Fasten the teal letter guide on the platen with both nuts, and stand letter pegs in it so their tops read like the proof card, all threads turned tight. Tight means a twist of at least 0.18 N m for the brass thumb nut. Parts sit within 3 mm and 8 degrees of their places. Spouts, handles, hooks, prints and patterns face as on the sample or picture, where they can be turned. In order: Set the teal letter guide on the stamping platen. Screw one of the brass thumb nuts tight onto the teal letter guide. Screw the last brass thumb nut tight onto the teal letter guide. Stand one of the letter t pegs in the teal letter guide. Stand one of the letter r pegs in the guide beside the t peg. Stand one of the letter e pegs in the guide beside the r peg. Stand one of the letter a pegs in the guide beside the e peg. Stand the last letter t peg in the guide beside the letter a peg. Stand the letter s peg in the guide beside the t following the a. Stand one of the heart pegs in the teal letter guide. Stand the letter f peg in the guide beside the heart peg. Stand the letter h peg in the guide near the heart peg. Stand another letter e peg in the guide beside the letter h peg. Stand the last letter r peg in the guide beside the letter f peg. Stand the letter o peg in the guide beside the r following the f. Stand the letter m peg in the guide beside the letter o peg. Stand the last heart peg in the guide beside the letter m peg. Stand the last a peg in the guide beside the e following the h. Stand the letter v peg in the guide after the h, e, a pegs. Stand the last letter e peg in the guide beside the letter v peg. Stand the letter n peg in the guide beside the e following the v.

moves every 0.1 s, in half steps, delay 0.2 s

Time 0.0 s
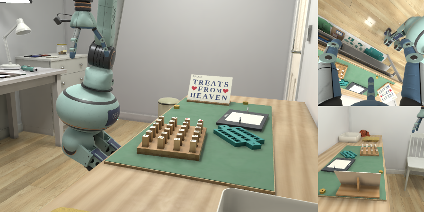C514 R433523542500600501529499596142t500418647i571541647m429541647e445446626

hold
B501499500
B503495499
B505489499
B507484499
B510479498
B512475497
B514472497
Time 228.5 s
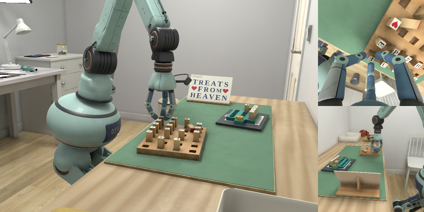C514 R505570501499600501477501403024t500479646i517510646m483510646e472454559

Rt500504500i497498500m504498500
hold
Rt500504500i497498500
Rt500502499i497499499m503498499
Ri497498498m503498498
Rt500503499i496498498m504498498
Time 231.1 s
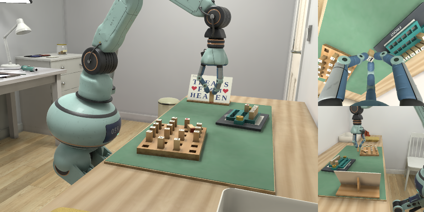C514 R553551524499600501599501488016t500484646i515508646m486508646e485458566

R596502546502402498500
R586502542500410498500
R576504538500420498500
R556514526500444498500
R536526516500464498500
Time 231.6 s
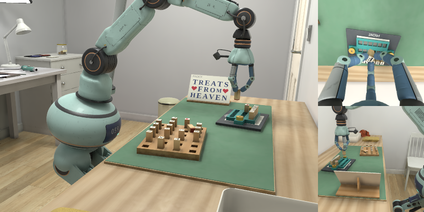C514 R579551537499600501569500572016t500484646i515508646m486508646e501470567

R514524508500482498500
R504518502
R500508500
hold
hold
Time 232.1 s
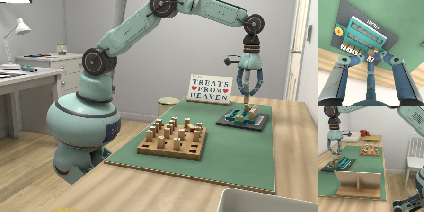C514 R588556541499600501543500590016t500484646i514508646m486508646e508477567

R500502500498502500500
R500508500
R500516500498500502500
R500526500498500502500
R500530500
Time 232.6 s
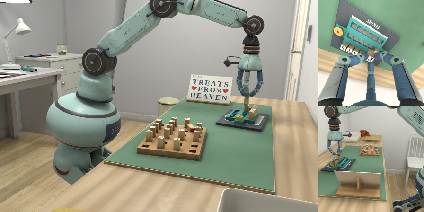C514 R588557541499600500544500590016t500484646i514508646m486508646e508477568

R500530500
R500526500
R500522500
R500518500
R500516500
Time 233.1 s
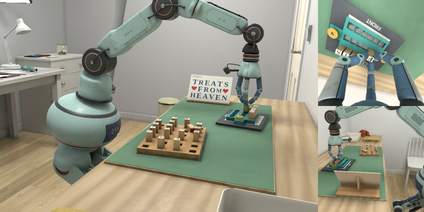C514 R588565541499600499544502590016t500484646i514508646m486508646e509479567

R500512500
R500508500
hold
hold
Ri497499499m503499499
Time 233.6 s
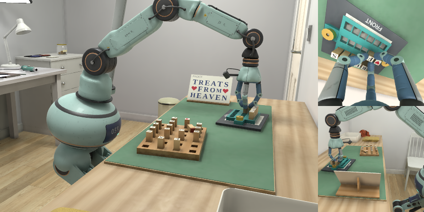C514 R588568541499600499545502590016t500484646i515508646m486508646e510480567

Rt500501500i499500500m501500500
Rt500499500i501501500m499501500
Rt500497500i502501500m498501500
hold
hold
